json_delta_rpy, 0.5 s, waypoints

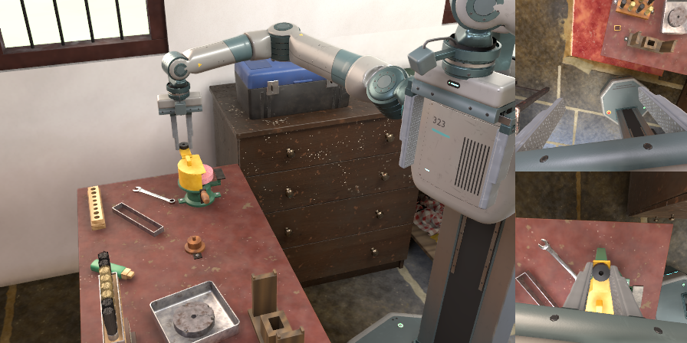R 401 -763 151, 0 0 -100, -89 46 0, 29. L 501 202 546, 0 0 -100, 0 -100 0, 128. Base. Camera 1123 571 972, -51 -68 -52, -79 61 -1

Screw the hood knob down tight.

{"right": {"position": {"x": 0.2, "y": -0.5, "z": -0.5}, "rotation": {"roll": 0.0, "pitch": 0.1, "yaw": -43.0}, "grip": 0.00}, "left": {"position": {"x": -0.1, "y": -0.1, "z": 0.1}, "rotation": {"roll": 0.0, "pitch": -0.1, "yaw": 0.0}}}
